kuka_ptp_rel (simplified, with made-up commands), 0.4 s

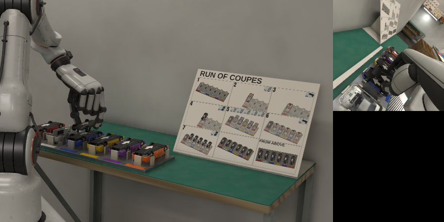R joints -62 11 103 -67 102 91, 402 344 81, 2 -1 -100, 62 -78 3, 26, tips 21 35 176, 21 99 178, 9 64 89, -14 60 80, -31 60 72. Torso joints 346. Base. Camera -260 -1224 497, 51 83 -21, 86 -51 5

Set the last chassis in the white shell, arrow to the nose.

PTP_REL {A1 -5.69, A2 11.70, A3 -15.22, A4 -1.87, A5 13.56, A6 2.30}
GRIP(10.5)
